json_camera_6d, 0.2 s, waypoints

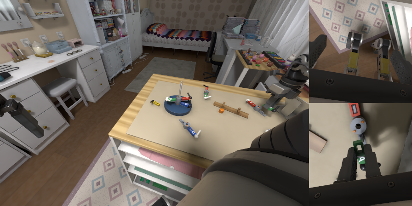R 557 13 554, 0 75 66, 97 -15 17, 14. L -308 86 227, 0 75 66, 82 -37 43, 110. Base. Head -34 41. Camera 443, 0 -75 -66
{"right": {"position": [0.557, 0.013, 0.554], "rotation": [-0.227, -0.645, 0.730, 0.974, -0.148, 0.172], "gripper": 0.014}, "left": {"position": [-0.308, 0.086, 0.227], "rotation": [-0.567, -0.545, 0.618, 0.824, -0.375, 0.425], "gripper": 0.110}, "base": [0.000, 0.000, 0.000], "head": [-0.602, 0.721]}

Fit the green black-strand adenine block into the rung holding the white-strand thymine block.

{"right": {"position": [0.560, 0.013, 0.554], "rotation": [-0.228, -0.643, 0.731, 0.974, -0.152, 0.170], "gripper": 0.009}, "left": {"position": [-0.308, 0.086, 0.227], "rotation": [-0.567, -0.544, 0.619, 0.824, -0.375, 0.425], "gripper": 0.110}, "base": [0.000, 0.000, 0.000], "head": [-0.600, 0.722]}
